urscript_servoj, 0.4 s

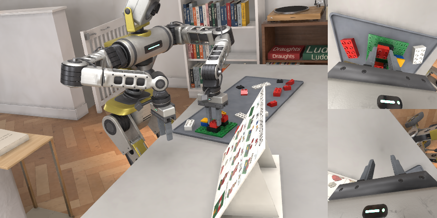R joints 113 66 -124 120 -89 75 -16, 371 -285 83, 0 0 -100, -92 40 0, 46. L joints 91 -2 -105 73 96 -76 -14, 443 -70 54, 0 0 -100, -100 -3 0, 30. Torso joints 351. Base. Camera 1234 -1235 717, -62 69 -38, 77 62 -13
servoj([1.9683, 1.1535, -2.1585, 2.0912, -1.5453, 1.3009, -0.2715]) # right
rq_move(149) # right
servoj([1.5962, -0.0272, -1.8242, 1.2802, 1.6687, -1.3326, -0.2512]) # left
rq_move(185) # left
set_torso([0.351])
set_base([0.000, 0.000, 0.0000])

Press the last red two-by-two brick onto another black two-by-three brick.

servoj([1.9672, 1.1520, -2.1583, 2.0882, -1.5438, 1.3005, -0.2735]) # right
servoj([1.5825, -0.0309, -1.8292, 1.2715, 1.6598, -1.3256, -0.2539]) # left
rq_move(255) # left
